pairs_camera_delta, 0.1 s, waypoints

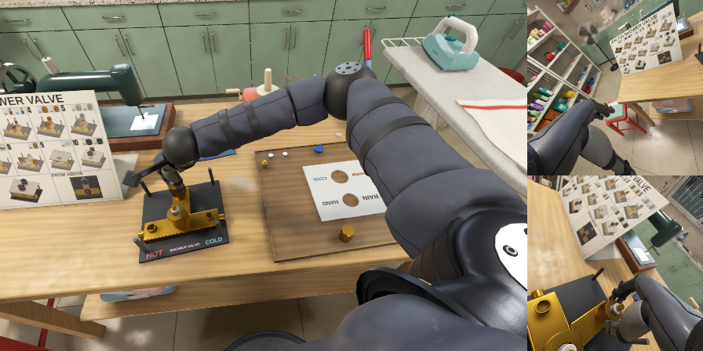R -231 23 641, 0 65 76, -69 -55 47, 31, tips 14 23 124, 24 69 125, 6 69 125, -10 42 56, -22 41 51. L -524 255 147, 0 64 76, 65 58 -49, 96, tips 15 12 123, 21 -106 124, 4 -106 125, -13 -107 122, -28 -104 102. Base. Head -30 50. Camera 590, 0 -64 -77

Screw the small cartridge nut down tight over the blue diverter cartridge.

R: position x=-2 y=+0 z=+0 rotation rx=+0.1 ry=+9.7 rz=+11.3 grip=-15 thumb thumb_x=+3 thumb_y=+24 thumb_z=-7 index index_x=-2 index_y=-12 index_z=-3 middle middle_x=+0 middle_y=-11 middle_z=-3 ring ring_x=-1 ring_y=+1 ring_z=-1 little little_x=+0 little_y=+0 little_z=+0 | L: position x=-1 y=+1 z=+0 rotation rx=+0.3 ry=+0.2 rz=+0.4 thumb thumb_x=+0 thumb_y=+0 thumb_z=+0 | base forward=+0 left=+0 turn_left=+0.0 | head pan=+0.4 tilt=+0.0
